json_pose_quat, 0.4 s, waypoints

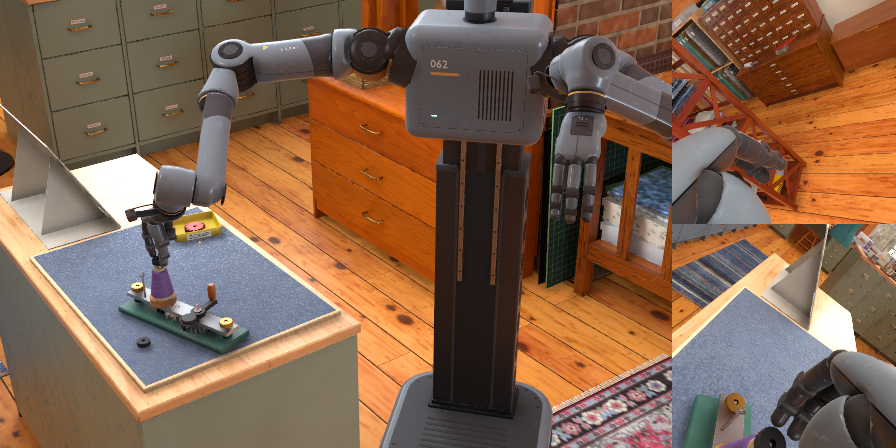R 439 -592 165, 0 0 -100, -73 -69 0, 28, tips 17 25 123, 26 69 124, 6 69 124, -13 40 67. L 557 214 432, 0 1 -100, -100 1 0, 96, tips 17 13 122, 29 -106 123, 6 -107 125, -18 -107 121. Base. Camera 1977 252 1094, -85 -26 -45, -27 96 -3
{"right": {"position": [0.439, -0.592, 0.165], "rotation": [0.001, 0.919, -0.395, -0.002], "gripper": 0.028, "thumb": [0.017, 0.025, 0.123], "index": [0.026, 0.069, 0.124], "middle": [0.006, 0.069, 0.124], "ring": [-0.013, 0.040, 0.067]}, "left": {"position": [0.557, 0.214, 0.432], "rotation": [0.002, -0.704, 0.710, 0.004], "gripper": 0.096, "thumb": [0.017, 0.013, 0.122], "index": [0.029, -0.106, 0.123], "middle": [0.006, -0.107, 0.125], "ring": [-0.018, -0.107, 0.121]}, "base": [0.000, 0.000, 0.000]}

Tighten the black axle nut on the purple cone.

{"right": {"position": [0.440, -0.592, 0.166], "rotation": [0.000, 0.918, -0.396, 0.000], "thumb": [0.017, 0.024, 0.123], "ring": [-0.013, 0.041, 0.066]}, "left": {"position": [0.557, 0.215, 0.432]}}
